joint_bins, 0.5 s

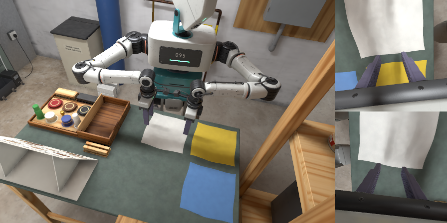R joints 81 40 -79 128 -93 97 7, 334 -124 73, 0 3 -100, 98 -18 -1, 54. L joints 92 30 -91 116 92 -87 -15, 371 75 76, -1 -3 -100, -98 18 0, 54. Torso joints 344. Base. Camera 1053 -19 898, -69 -1 -73, -9 99 7

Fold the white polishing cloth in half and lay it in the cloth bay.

121 122 121 124 116 123 129 108 121 124 122 126 119 133 130 107 128 128 128 128
